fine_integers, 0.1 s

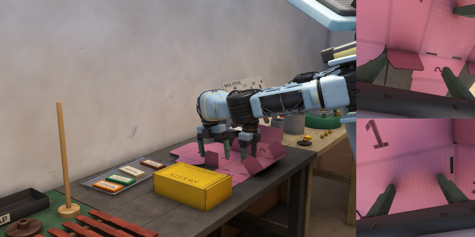R 500 -45 15, 0 0 -100, -1 -100 0, 82. L 576 110 61, -16 1 -99, -99 3 16, 108. Base. Camera -174 1370 572, 58 -78 -24, -81 -59 -2
49992,-4493,1474,-31415,224,-63,8208,57614,10952,6136,21024,-21709,-1795,10811,0,0,0

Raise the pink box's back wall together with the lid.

49800,-4594,-118,-31432,148,47,8230,56646,10884,6934,20844,-21723,-1856,10760,-4,0,0
